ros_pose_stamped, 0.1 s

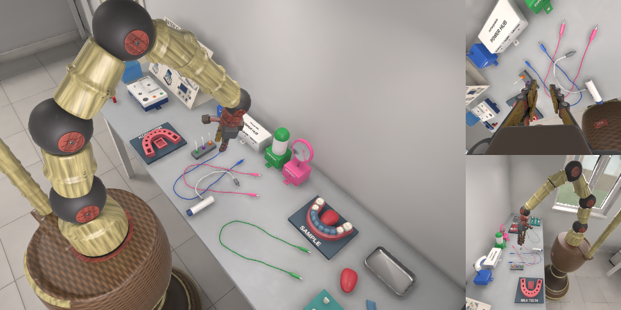R 538 -36 186, 9 30 -95, -69 -67 -28, 29. Base. Camera -62 -552 1066, 51 39 -77, 63 -78 2
pose: {position: {x: 0.5376, y: -0.0357, z: 0.1863}, orientation: {x: -0.912, y: 0.377, z: 0.017, w: 0.158}}
gripper: {position: 0.0293}
base: {forward: 0.0000, left: 0.0000, turn_left: 0.000}

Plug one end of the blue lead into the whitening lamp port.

pose: {position: {x: 0.5585, y: -0.0121, z: 0.1717}, orientation: {x: -0.959, y: 0.265, z: -0.008, w: 0.103}}
gripper: {position: 0.0295}
base: {forward: 0.0002, left: 0.0000, turn_left: 0.000}
